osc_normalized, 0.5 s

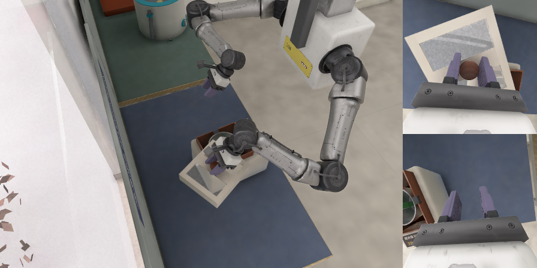R 477 -27 251, 58 -6 -81, -10 -100 0, 38. L 599 336 282, 59 0 -81, -1 -100 0, 34. Base. Camera 802 813 1206, -19 -55 -82, -94 35 -2

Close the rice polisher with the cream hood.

[0.000, 0.000, 0.000, 0.000, 0.000, 0.000, 0.20, -0.428, -0.586, -0.062, 0.000, 0.002, -0.490, 1.00, 0.000, 0.000, 0.000]
